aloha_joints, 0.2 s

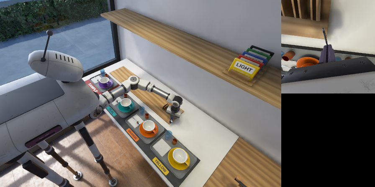R joints -5 96 99 79 82 83 87, 742 -332 105, 0 0 -100, 36 -93 0, 3. Torso joints 634. Base. Camera 87 -672 1123, 46 52 -72, 76 -65 1
[-0.091, 1.679, 1.720, 1.372, 1.437, 1.451, 1.512, 0.02, 0.634, 0.000, 0.000, 0.000]

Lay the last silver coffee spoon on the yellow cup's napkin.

[-0.073, 1.720, 1.705, 1.489, 1.411, 1.455, 1.155, 0.00, 0.634, 0.000, 0.000, 0.000]
